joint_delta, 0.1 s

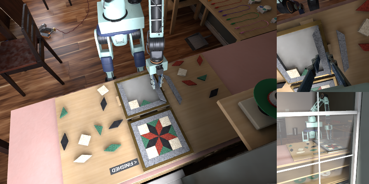R joints -40 42 -20 119 40 18 -22, 451 170 64, 13 3 -99, -17 99 0, 26. Torso joints 385. Base. Camera 960 16 870, -51 5 -86, 16 99 -4

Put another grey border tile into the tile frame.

R507506509499504492495492 B500500500
